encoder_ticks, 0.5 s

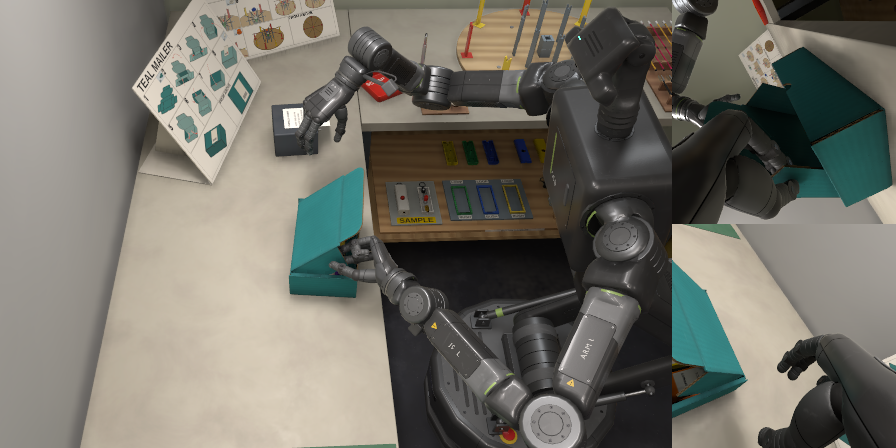R joints 69 32 -29 100 58 -92 7, 576 -162 954, 8 5 -100, 82 56 10, 61, tips 15 9 124, 24 85 125, 7 84 125, -10 40 66, -21 39 60. L joints 61 57 -71 118 25 -9 -40, 543 94 866, 95 -24 -22, 25 97 -1, 0, tips 14 -34 124, 20 -47 124, 5 -49 122, -10 -43 56, -22 -42 51. Torso joints 189. Base. Camera 572 926 1922, -2 -66 -75, -100 0 2
2831,2408,1716,3191,2705,1004,2131,61,15,9,124,24,85,125,7,84,125,-10,40,66,-21,39,60,2744,2697,1235,3388,2329,1945,1596,0,14,-34,124,20,-47,124,5,-49,122,-10,-43,56,-22,-42,51,189,0,0,2048

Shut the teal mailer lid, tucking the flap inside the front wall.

2876,2356,1723,3156,2677,902,2372,61,15,8,124,24,85,125,7,85,125,-10,40,66,-21,39,60,2749,2697,1228,3384,2332,1948,1594,0,18,-46,119,19,-35,119,6,-47,121,-10,-43,55,-22,-42,51,189,0,0,2048
